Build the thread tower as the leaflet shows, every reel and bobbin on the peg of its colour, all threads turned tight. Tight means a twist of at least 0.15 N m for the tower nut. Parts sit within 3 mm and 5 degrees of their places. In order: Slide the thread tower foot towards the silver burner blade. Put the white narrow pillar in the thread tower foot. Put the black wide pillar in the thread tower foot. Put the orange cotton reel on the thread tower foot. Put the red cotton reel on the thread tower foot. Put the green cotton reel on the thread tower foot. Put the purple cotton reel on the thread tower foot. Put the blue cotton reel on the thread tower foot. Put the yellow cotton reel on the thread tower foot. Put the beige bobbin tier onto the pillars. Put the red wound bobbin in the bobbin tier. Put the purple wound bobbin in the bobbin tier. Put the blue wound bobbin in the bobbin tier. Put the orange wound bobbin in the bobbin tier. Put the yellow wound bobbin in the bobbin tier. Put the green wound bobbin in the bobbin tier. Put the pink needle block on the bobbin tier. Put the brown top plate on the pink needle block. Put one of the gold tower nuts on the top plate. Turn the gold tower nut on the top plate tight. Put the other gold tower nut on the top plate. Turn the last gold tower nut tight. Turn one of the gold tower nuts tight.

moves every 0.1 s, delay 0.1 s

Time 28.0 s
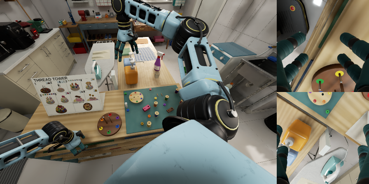C550 R472569383500600500433500426112t519434631i519566631m481566631r481434631e536531344 L413652275500600500437500577048t519532631i519468631m481468631r481532631e392551216 E453550

hold
hold
hold
hold
hold
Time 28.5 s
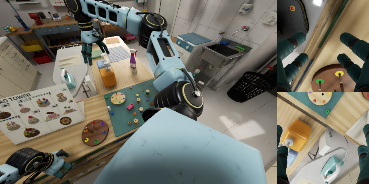C550 R440569373500600500450500413112t519434631i519566631m481566631r481434631e512531350 L406651256500600500422500562048t519532631i519468631m481468631r481532631e398551194 E440550

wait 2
Rt500496498i500504498m500504498r500496498
Rt500488494i500513494m500513494r500487494
Rt500478487i500522487m500522487r500478487
Rt500476484i500524484m500524484r500476484
Rt500483487i500518486m500518486r500482486
hold
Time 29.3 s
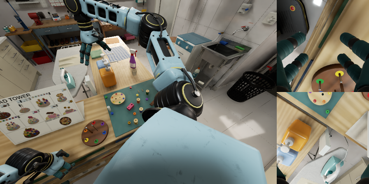C550 R440569373500600500450500413112t519411617i519587619m481587619r481413619e512531350 L406651256500600500422500562048t519532631i519468631m481468631r481532631e398551194 E440550

hold
hold
R501502497500501500500t500503502i500496503m500496503r500504503
R501505496500503500500t500513508i500487508m500487508r500513508
R501511494500505500500t500513508i500487508m500487508r500513508
R502517493500508500500t500513508i500488508m500488508r500512508
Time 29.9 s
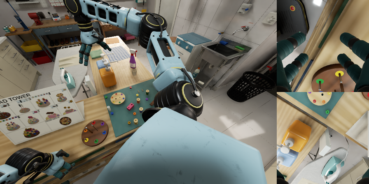C550 R440570373500600500448500414112t519415619i519585620m481585620r481415620e512531350 L406651256500600500422500562048t519532631i519468631m481468631r481532631e398551194 E440550

R502524490500511500500t500512508i500490507m500490507r500510507
R502529489500514501500t500512508i500487508m500487508r500513508
R502532487500515500500t500512506i500486506m500486506r500514506
R502534487500516500500t500513503i500486504m500486504r500514504
R502534487500516500500t500512501i500488502m500488502r500512502
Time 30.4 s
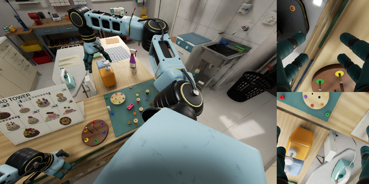C550 R441581369500600500435500424112t519434631i519567630m481567630r481433630e515535351 L406651256500600500422501562048t519532631i519468631m481468631r481532631e398551194 E440550

R502534487500516500500t500512500i500486501m500486501r500514501e505508502
R502534487500516501500t500512500i500488500m500488500r500512500
R502534487500516501500t500512500i500489500m500489500r500511500
R502534487500516500500t500512500i500489500m500489500r500511500
R502534487500516500500t500512500i500489500m500489500r500511500
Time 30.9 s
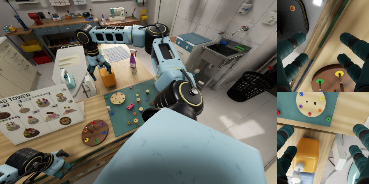C550 R441595365500600500419500442080t519453631i519550631m481550631r481450631e517539353 L406651256500600500422500562048t519532631i519468631m481468631r481532631e398551194 E440550

R502534487500516500500t500512500i500489500m500489500r500511500
R502534487500516500500t500512500i500489500m500489500r500511500
R503534487500516500500t500512500i500489500m500489500r500511500
R503534487500516500500t500512500i500488500m500488500r500512500
R502534487500516501500t500505500i500488500m500488500r500512500e496506500
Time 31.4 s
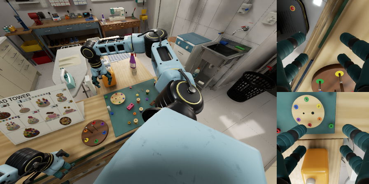C550 R442610360501600501408501462047t519471631i519534631m481534631r481466631e518543353 L406651256500600500422500562048t519532631i519468631m481468631r481532631e398551194 E440550

R502534487500516501500t500502500i500493500m500493500r500507500e494506500
R502534487500516501500t500509498i500488497m500488497r500512497
R502534487500516500500t500503500i500496500m500496500r500504500
R502534487500515500500t500508497i500487496m500487496r500513496
R502534487500515500500t500497501i500501501m500501501r500499501
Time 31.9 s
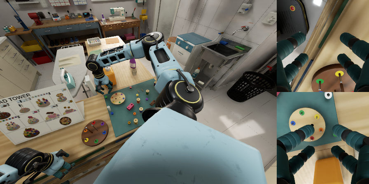C550 R442624355500600500401500484025t519480630i519521630m481521630r481479630e516546354 L406651256500600500422500562048t519532631i519468631m481468631r481532631e398551194 E440550

R502534487500516501500
R502534487500516501500
R502534487500516501500
R502533487500515500500
R502530489500514500500
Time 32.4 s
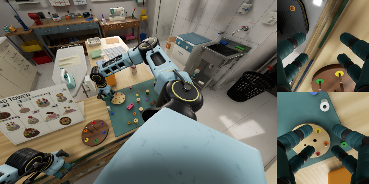C550 R443638351500600500400500506028t519478631i519522631m481522631r481478631e513551353 L406651256500600500422500562048t519532631i519468631m481468631r481532631e398551194 E440550

R502526490500512500500e491508498
R502519492500509501500e491505498
R501512494500506501500e493503498
R501506497e496502499
R501503498500502500500
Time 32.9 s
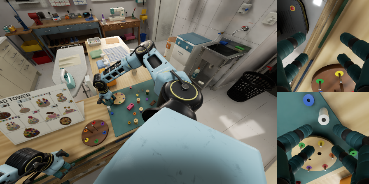C550 R443648347500600500402500520028t519478631i519522631m481522631r481478631e510555353 L406652256500600500422500562048t519532631i519468631m481468631r481532631e398552194 E440550

hold
hold
hold
R499501497
R498505495
R498511495
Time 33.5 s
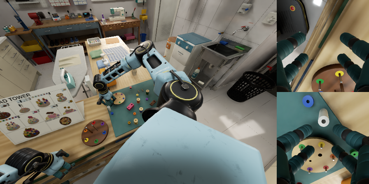C550 R443648347500600500402500522028t519478631i519522631m481522631r481478631e510555353 L406651256500600500422500562048t519532631i519468631m481468631r481532631e398551194 E440550

R499516496
R500517497
R501514498
hold
R501503499
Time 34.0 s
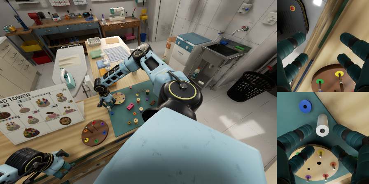C550 R443654346500600500402500522028t519478631i519522631m481522631r481478631e507558352 L406651256500600500422500562048t519532631i519468631m481468631r481532631e398551194 E440550

hold
Rt500506500i500495500m500495500r500505500
hold
Rt500506500i500495500m500495500r500505500
Rt500501500i500499500m500499500r500501500
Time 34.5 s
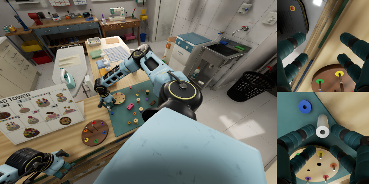C550 R443655346500600500402500522019t519483631i519518631m481518631r481482631e507558352 L406651256500600500422500562048t519532631i519468631m481468631r481532631e398551194 E440550

Rt500505498i500493498m500493498r500507498
Rt500502500i500497500m500497500r500503500
Rt500505499i500493498m500493498r500507498
Rt500509497i500486495m500488495r500512495
Rt500512495i500483492m500485493r500515493
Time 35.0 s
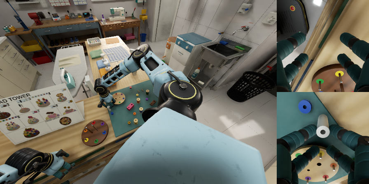C550 R443655346500600500402500522014t519485631i519515631m481512630r481488630e507558352 L406651256500600500422500562048t519532631i519468631m481468631r481532631e398551194 E440550

Rt500509496i500486494m500492496r500508496
Rt500508497i500488495m500497499r500503499
Rt500507498i500490497m500499500r500501500
Rt500506498
Ri500491497m500499500r500501500
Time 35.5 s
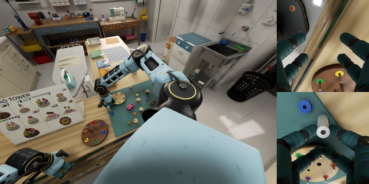C550 R443655346500600500402500522012t519487631i519515631m481507628r481493628e507558352 L406651256500600500422500562048t519532631i519468631m481468631r481532631e398551194 E440550

Rt500505498i500492497m500500501r500499500
R500493499t500503499i500494498m500502501r500498501
R500483499i500495498m500503501r500497501
R498469492t500502500m500503501
R495457479i500496499m500503501r500497501
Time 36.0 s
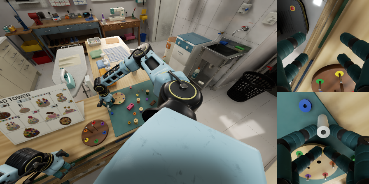C550 R443652346500600500402500522013t519486631i519515631m481509629r481491629e508557352 L406651256500600500422501562048t519532631i519468631m481468631r481532631e398551194 E440550

R490451465500501500500i500495499m500501501r500499501e496480500
R486452454m500501500r500499501e489480497
R483456446500502500500i500496499m500501500r500499501e479482494
R482461441i500497499m500502500r500498500e475484492
R481464439499502500500t500502499m500502501e470486489
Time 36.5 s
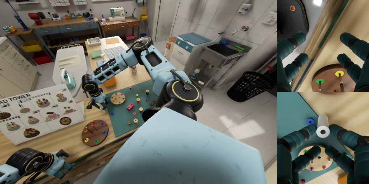C550 R437634331500600500403500523014t519486631i519515631m481511630r481489630e506551352 L406652256500600500422501562048t519532631i519468631m481468631r481532631e398551194 E440550

R481467438i500498499m500502501r500498500e465485485
R483474443e466488484
R486485453500501500500i500497499e470494485
R492495467t500503499i500494498m500498499r500502500
R496499482t500504499i500493498m500497499r500503500
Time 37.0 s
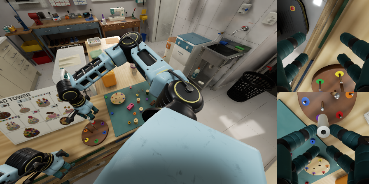C550 R430623309500600500403500525014t519486631i519516631m481513631r481487630e494544347 L406651256500600500422501562048t519532631i519468631m481468631r481532631e398551194 E440550

Rm500496499r500504499
Rm500498499r500502499
Rt500503499i500495498r500500499
Rt500502499i500496498m500502500r500498500
R501500500i500497499m500503501r500497501
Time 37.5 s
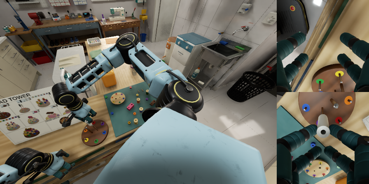C550 R430623306500600500403500525013t519486631i519515631m481510629r481490629e491545345 L406651256500600500422500562048t519532631i519468631m481468631r481532631e398551194 E440550

R502504501
R503508502t500503499i500494498m500499500r500501500
R503512502t500505499i500492497m500496499r500504499
R502515501
R501524500
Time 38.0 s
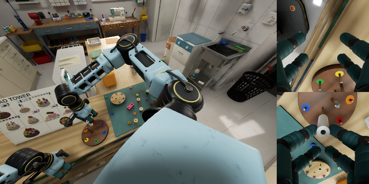C550 R430626306500600500403500525013t519486631i519515631m481510630r481490629e491546345 L406651256500600500422500562048t519532631i519468631m481468631r481532631e398551194 E440550

R501533499t500503499i500494498m500501500r500499500
R501540499i500496499m500502501r500498501
R501543499500500500500t500502499m500503501r500497501e490520494
R501544500i500497499m500503501r500497501e490520493
R501542500m500503501r500497501e491519493
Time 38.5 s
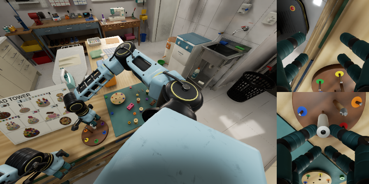C550 R430640306500600500403500525014t519486631i519515631m481510630r481490630e489552344 L406651256500600500422500562048t519532631i519468631m481468631r481532631e398551194 E440550

R501534499t500502500i500498500
R502525499
R501514499t500502499i500497499
R501506500i500497499
Rm500501500r500499500
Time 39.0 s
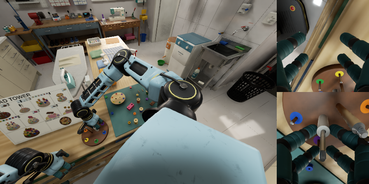C550 R430652306500600500403500525014t519486631i519516631m481513631r481487630e486558342 L406651256500600500422500562048t519532631i519468631m481468631r481532631e399551194 E440550

hold
Ri500496499m500499500r500501500
Rt500504499i500494498m500497499r500503499
Rt500502499i500497499m500498499r500502499
Rt500499500i500501500m500501500r500499500
Rt500497500i500503500m500504501r500496501
Rt500496500i500505500m500506501r500494501
Rt500492500i500509500m500511501r500490501
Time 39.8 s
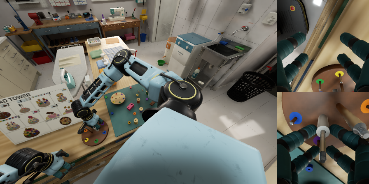C550 R430653306500600500403500525017t519484631i519517631m481513631r481487630e486559342 L406651256501600500422500562048t519532631i519468631m481468631r481532631e398551194 E440550

Rt500493500i500507500r500491500
R501494499i500504500m500507500r500493500
R501484499
R501469499
R501456499
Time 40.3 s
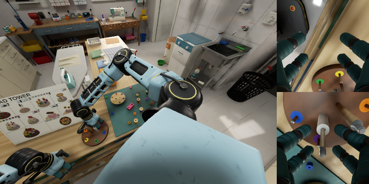C550 R430650306500600500403500525032t519476631i519524631m481523631r481477631e487558342 L406651256501600500422500562048t519532631i519468631m481468631r481532631e399551194 E440550

R502447500e510474507 Le500501502
R504442502e513472508
R514448510e521474511
R530461522500501499500e538482518
R545478534e553490522
